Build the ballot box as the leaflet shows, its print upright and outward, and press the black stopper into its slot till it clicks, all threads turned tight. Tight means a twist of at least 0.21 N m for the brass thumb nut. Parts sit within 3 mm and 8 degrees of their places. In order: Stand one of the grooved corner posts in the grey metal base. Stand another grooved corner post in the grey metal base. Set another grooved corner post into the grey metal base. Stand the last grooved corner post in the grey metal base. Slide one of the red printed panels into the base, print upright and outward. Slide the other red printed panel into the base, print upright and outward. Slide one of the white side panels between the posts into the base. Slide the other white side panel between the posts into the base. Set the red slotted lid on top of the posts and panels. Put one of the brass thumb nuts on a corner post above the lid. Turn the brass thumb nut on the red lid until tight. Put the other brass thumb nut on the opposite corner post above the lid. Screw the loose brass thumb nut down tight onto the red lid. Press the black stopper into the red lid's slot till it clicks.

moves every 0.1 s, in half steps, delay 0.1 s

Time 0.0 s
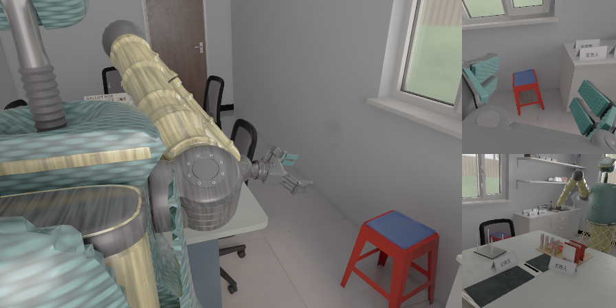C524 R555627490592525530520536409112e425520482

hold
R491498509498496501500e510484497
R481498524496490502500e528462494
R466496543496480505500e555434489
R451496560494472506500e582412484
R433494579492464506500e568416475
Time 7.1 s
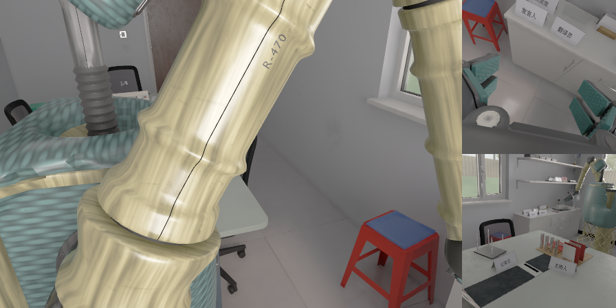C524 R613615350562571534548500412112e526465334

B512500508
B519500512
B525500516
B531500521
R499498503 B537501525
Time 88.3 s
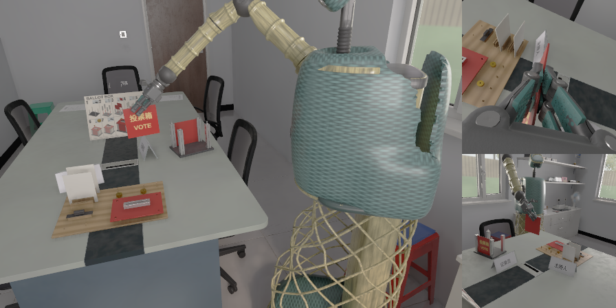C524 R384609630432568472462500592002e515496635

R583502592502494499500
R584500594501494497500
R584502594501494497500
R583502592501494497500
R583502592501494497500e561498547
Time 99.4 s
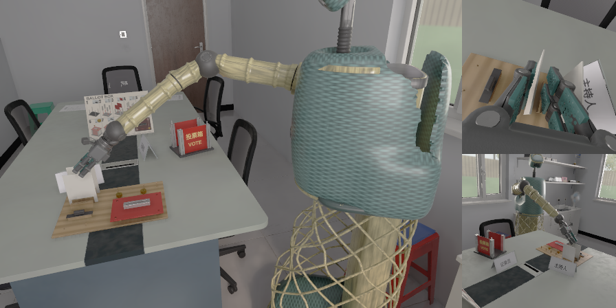C524 R333653558428566481475501597020e473555607

R469526494
R473522492
R478520493
R486514496
hold
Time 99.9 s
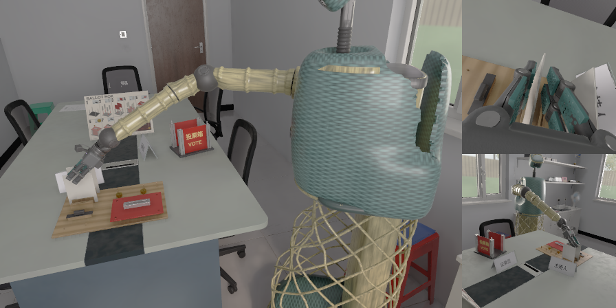C524 R326659556428567481475501597020e470569604

hold
hold
hold
hold
R500500500500500500480
hold
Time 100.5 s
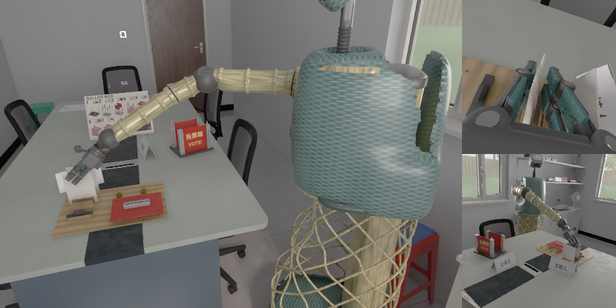C524 R326659556428566481475501597020e470571603

hold
hold
hold
R499498498
hold
hold
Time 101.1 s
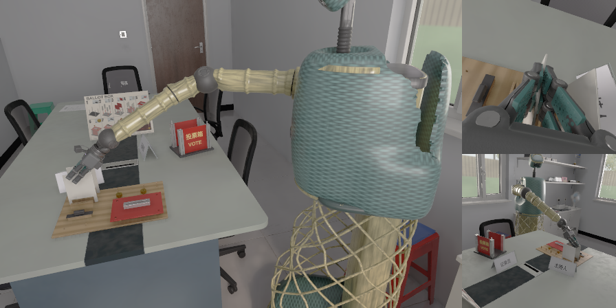C524 R325659556428566481475501597002e470571603

hold
hold
hold
R502498499
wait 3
R501478497
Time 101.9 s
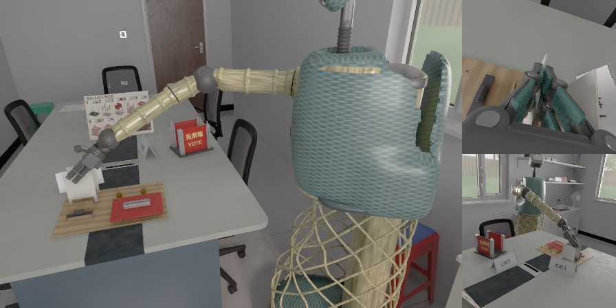C524 R326659556428566481475501597002e470570603

R501456497
R502428499e506458515
R504412500e510450522
R505398504e513440525
R506390511500502500500e518432525
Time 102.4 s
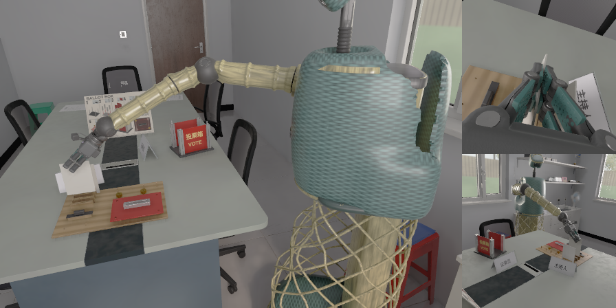C524 R326643556427566481476501597002e471562605

R514390522500506500500e523420526
R523394535500510500500e528410528
R534406555499514498500
R542422571501518497500
R550444589501524497500e546406532
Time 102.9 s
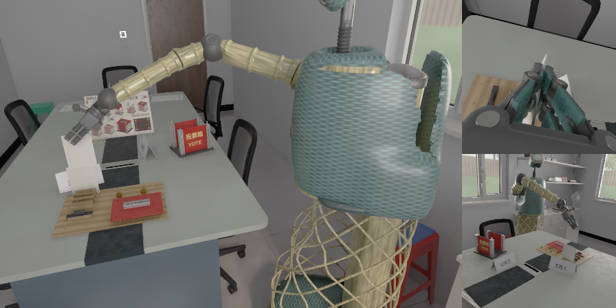C524 R333614568426566489486501599002e481534614

R556462597501526497500e547414529
R561482606501528497500e548422527
R564494607501528497500e545434526
R563500609501530497500e544448531
R563502609501530497500e541458535
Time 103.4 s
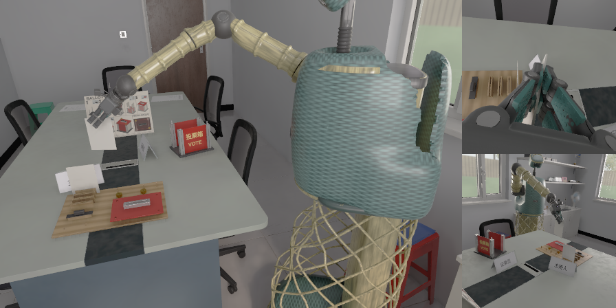C524 R350609595426567507511501599002e493514622

R563502609501530497500e542464537
R563502609501528497500e541470539
R562500608501528497500e542474541
R564500607501530497500e541478539
R564502608501530497500e541482539
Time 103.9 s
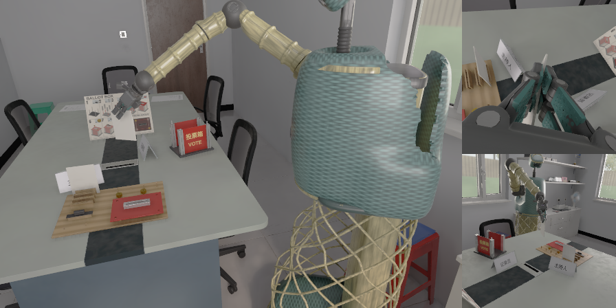C524 R365608620431568524533501594002e503507631

R563502609499530498500e541484539
R564502608499530498500e539484538
R564500607501530497500e538486537
R564502607501528497500e538490537
R563502609499528498500e538494534
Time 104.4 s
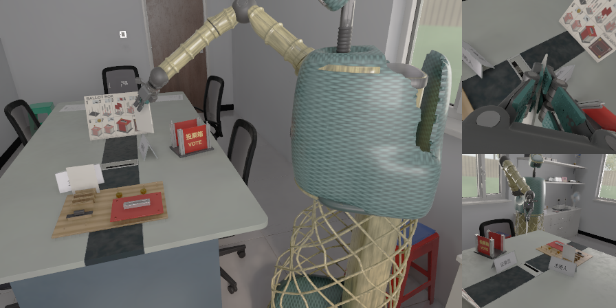C524 R384609651441569542559501581002e516502643

R564500608499530498500e538496534
R564500607499530498500e536496533
R563498605501528497500e536496533
R564500607501528497500e533500532
R563500605499528498500e532502531
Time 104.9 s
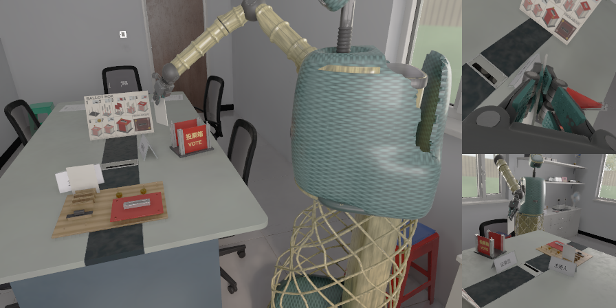C524 R400609677453570553576501565002e525501651

R559500598499528498500e531504529
R549510578499522498500e519510524
R534520555500516500500e507512517
R517526527e496514509
R504526507502504499500e490514503
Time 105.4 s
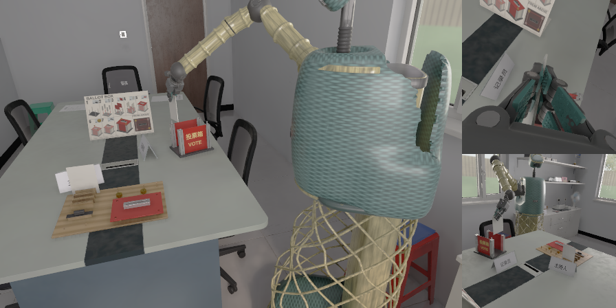C524 R412612698465571561587501549002e532503658

R502516499e490510498
R499504498e497502499
R501498497e500498500
hold
R499500498
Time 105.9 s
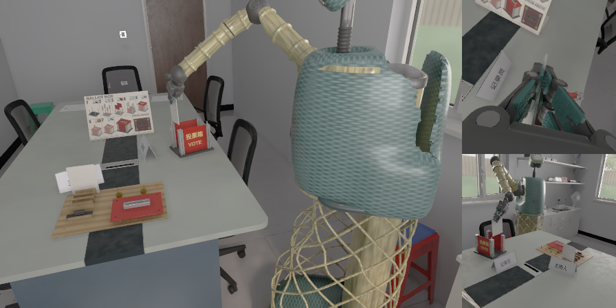C524 R413615698466571562588501548002e530505659

R498508501497498499500
R498516501
R500520500
R499518498
R499514498
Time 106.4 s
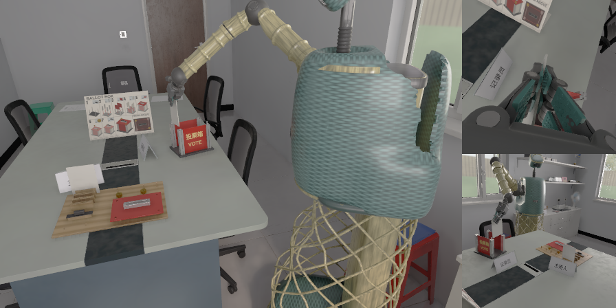C524 R412619699465572560587501549002e529506659

R500510500
R499508503
R499510503
R499510503
R500510500
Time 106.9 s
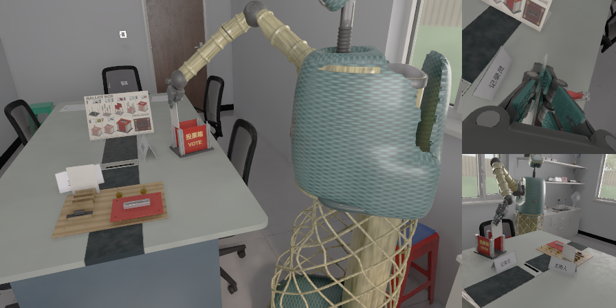C524 R412622699465572560587501549002e528508659

hold
hold
hold
R504510491506500503500e496506500
R506524486510500506500
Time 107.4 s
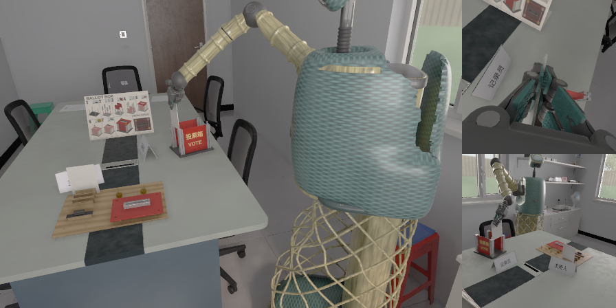C524 R412623699465571561587501549002e527508659

R507540487509500504500
R502548492
R500556496e477532503
R499562498e477538508
R502564499e477540508
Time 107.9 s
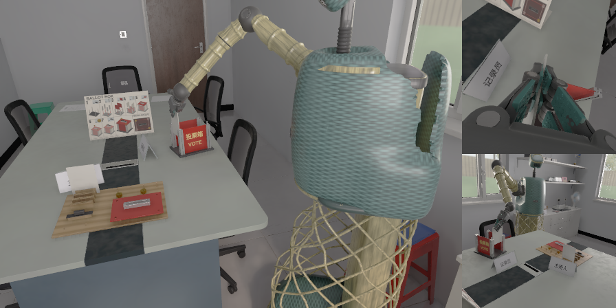C524 R413638697464567564587500549002e520516659

R501562497e478538505
R501562497501500502500e477540503
R501558497e477540503
R499548498e481532503
R499538498e486526503
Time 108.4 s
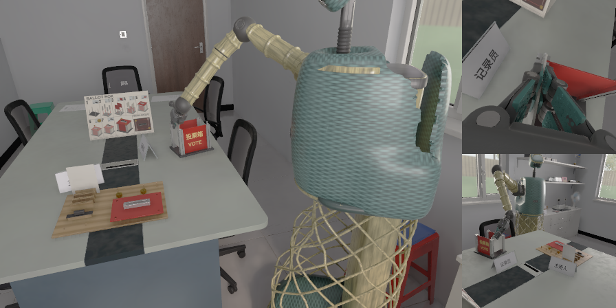C524 R413653697463567565587501549002e515524660

R501528497
R501518497
R501508497
hold
R500500500
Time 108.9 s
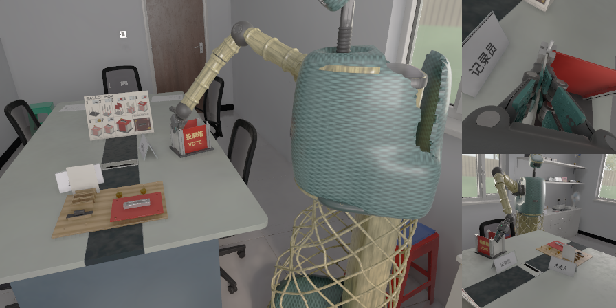C524 R413658697463567565587500549002e513529660

R500500500
R500500500500500500514
hold
hold
hold
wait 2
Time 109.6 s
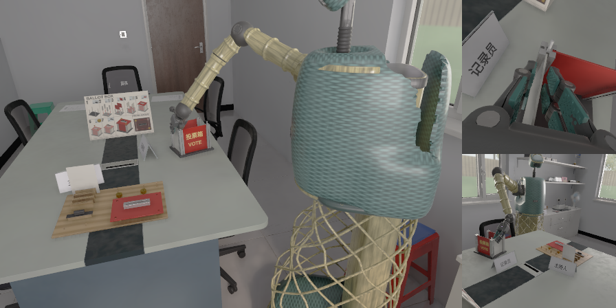C524 R413659697463567565587500549020e512529660

R507480487
R511456478
R506426474500498500500e529448496
R494410472500494500500e532442492
R471418450500486500500e517448482
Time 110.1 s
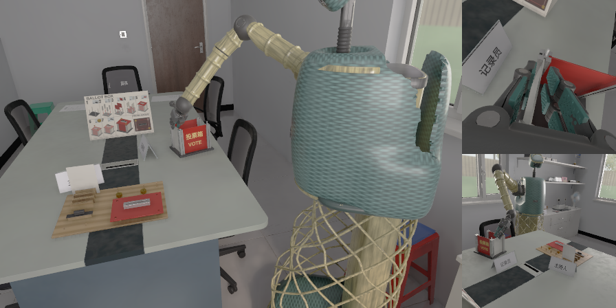C524 R414648693462567564587501550020e516522659

R446440420499474498500e497460470
R431466401499468498500e481478465
R428482391499466498500e472492465
R428488391500464500500e468498465
R427490389500464500500e467498463
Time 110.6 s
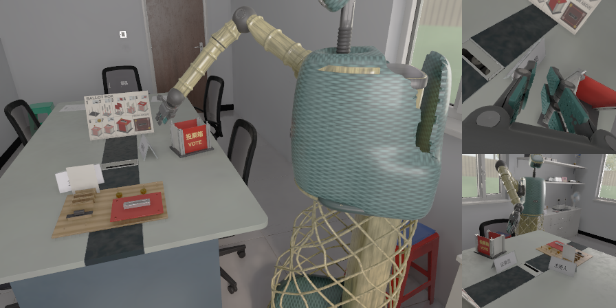C524 R398636670448568552571500570020e515513652

R427490389497464499500e467502463
R427488389497464499500e466502461
R427488389500464500500e466502457
R428488391500464500500e464504453
R430490390498462501500e463506452
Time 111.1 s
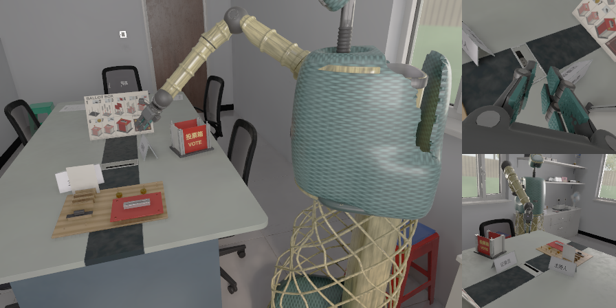C524 R378633641435568533544500590020e505513640

R427488389498462501500e461504444
R427488389499464498500e457504432
R432488393499466498500e457504423
R448490419500474500500e467502434
R467494447500482500500e478500450
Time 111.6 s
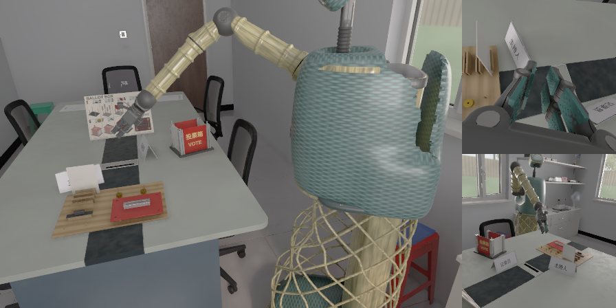C524 R358630611428569509512500599020e492514619

R477496465498486501500
R478496467498488501500
R476500463500488500500
R475498461500488500500
R478496462500488500500e470492355
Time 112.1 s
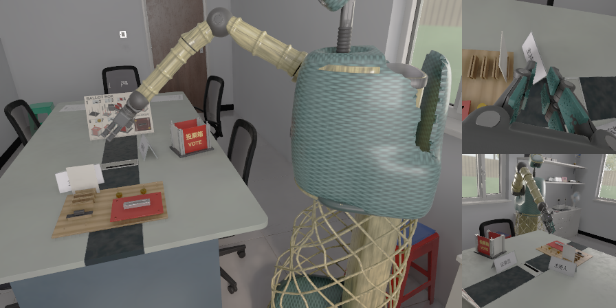C524 R352629602428569500501501600020e488514608

R477492465500490500500e476500370
R476492463502490499500e484510423
R477498469502490499500e488516461
R480500470500488500500e489516467
R477500465500488500500e488520468
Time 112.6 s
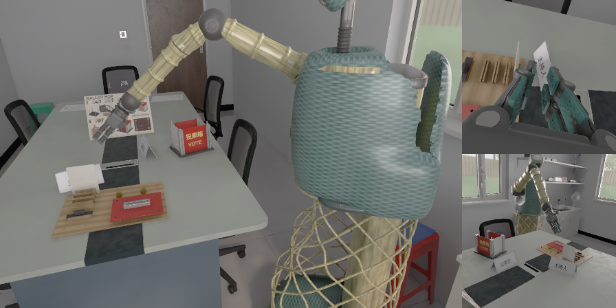C524 R346628592429570492489501599020e481516581

R465514446500484500500e479540468
R452538435500480500500
R454566443500484500500
R463578465501490502500
R481568485
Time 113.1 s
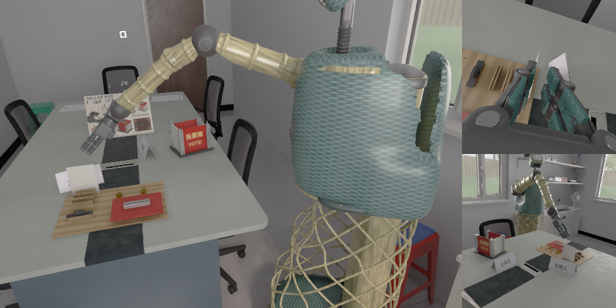C524 R336638579431570483476501597020e475528573

R489550497
R496528500
hold
hold
hold
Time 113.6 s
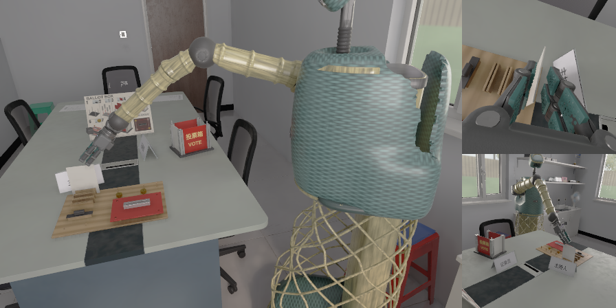C524 R333648578430570482475500597020e472539575

hold
hold
R487512498
R476524497
R469534494
R468532492
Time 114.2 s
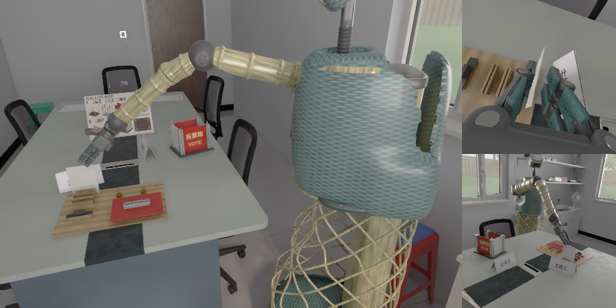C524 R331650578430570482475500597020e470544573

R470530491500500500500
R471526493
R476524493
R481518494
R492508498
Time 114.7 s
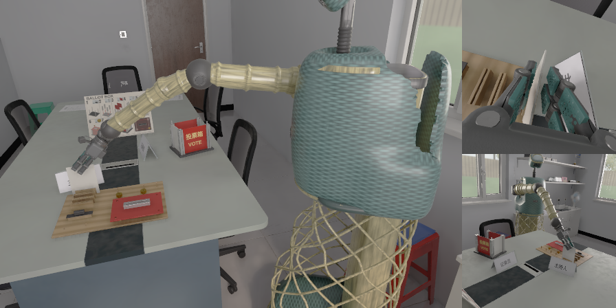C524 R323658576431570482475500597020e467560569

hold
R500498500
hold
hold
R500500500500500500480
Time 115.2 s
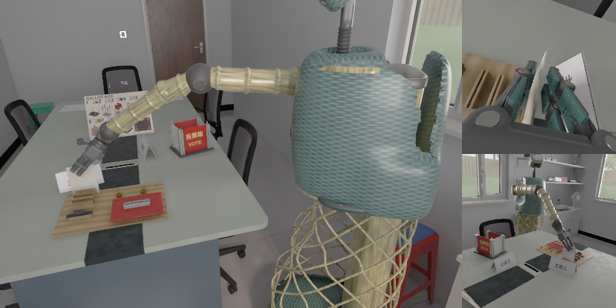C524 R322659575431570482475500597020e467563569

hold
hold
hold
hold
hold
R502478499
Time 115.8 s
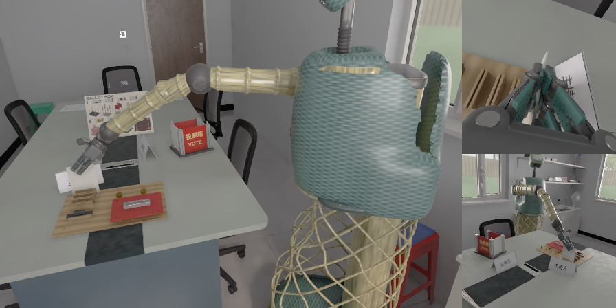C524 R322659575431570482475500597002e467563569

R502456499
R500428500
R502414499
R504398503e516426487
R509392509499502498500e520416499
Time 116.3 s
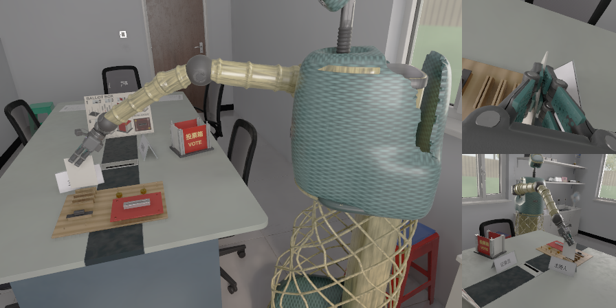C524 R322646575431570482475500597002e468553567

R518390520499506498500e525408505
R529394532502508499500e530404500
R541406548502512499500
R553420562499516498500
R565444576499520498500
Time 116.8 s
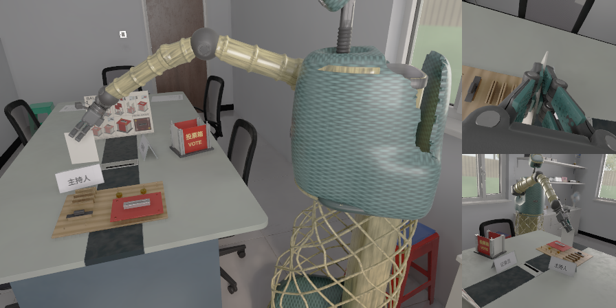C524 R330616584430570487483500599002e478523567

R574462588501522497500
R578482592501524497500e539428522
R581492593501524497500e537436530
R582500595501524497500e534444534
R580502595501524497500e533450537
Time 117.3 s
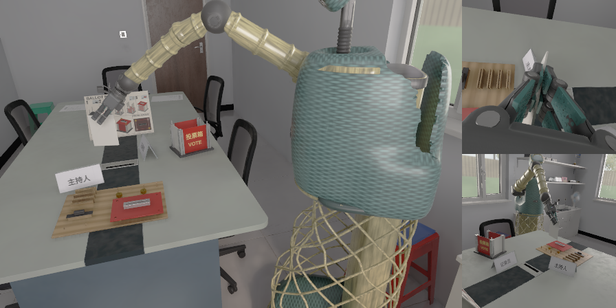C524 R348609604429570500501501600002e487506572

R581502593501524497500e532456539
R582502595501526497500e534458543
R583500596499526498500
R582502595498524496500
R582502595498524496500
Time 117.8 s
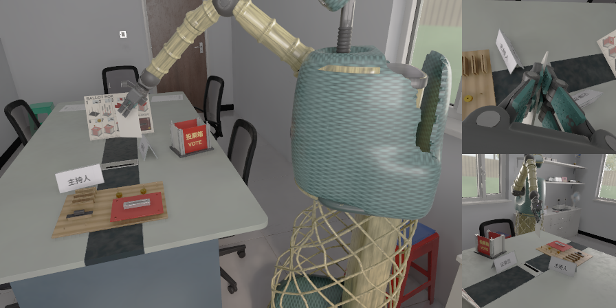C524 R370609629432571516524501597002e497493587

R579500594501524497500
R581502593501524497500
R582502595499526498500
R584502594499526498500
R581500593501524497500
